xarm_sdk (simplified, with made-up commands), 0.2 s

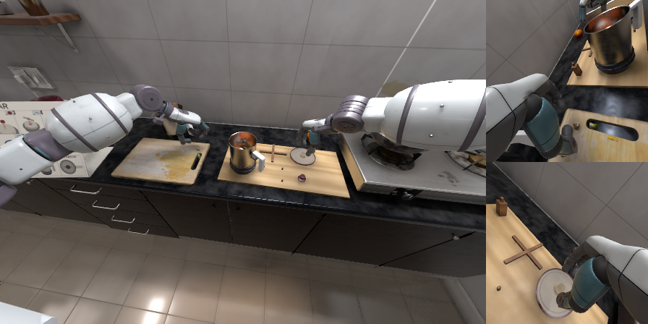R 784 -164 75, 0 0 -100, 94 35 0, 46, tips 21 25 153, 34 91 154, 9 91 155. L 746 328 75, 0 0 -100, -68 74 0, 20, tips 24 -30 133, 26 -86 135, 8 -54 93. Base. Head 10 47. Camera 212 14 548, 67 12 -73, 17 -99 0
right.set_servo_cartesian([784.0, -163.5, 74.7, -179.8, -0.2, 110.3])
right.set_gripper_position(327)
right.move_thumb(21.1, 25.0, 153.4)
right.move_index(33.8, 91.2, 154.4)
right.move_middle(8.8, 91.3, 154.5)
left.set_servo_cartesian([745.8, 328.1, 74.5, -179.7, 0.1, -137.3])
left.set_gripper_position(142)
left.move_thumb(23.6, -29.8, 132.9)
left.move_index(25.6, -86.3, 135.5)
left.move_middle(8.5, -53.9, 92.5)
base.move(0.0, 0.0, 0.0)
head.move(9.9, 46.9)

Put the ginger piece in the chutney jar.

right.set_servo_cartesian([783.9, -163.7, 74.6, -179.8, -0.2, 110.3])
right.set_gripper_position(332)
right.move_thumb(21.2, 24.8, 153.4)
right.move_index(33.8, 91.2, 154.3)
left.set_servo_cartesian([746.3, 331.2, 58.5, -179.7, 0.2, -137.3])
left.set_gripper_position(146)
left.move_thumb(23.6, -29.7, 132.8)
left.move_index(25.6, -86.4, 135.5)
left.move_middle(8.5, -54.1, 91.8)
base.move(-0.1, 0.0, 0.0)
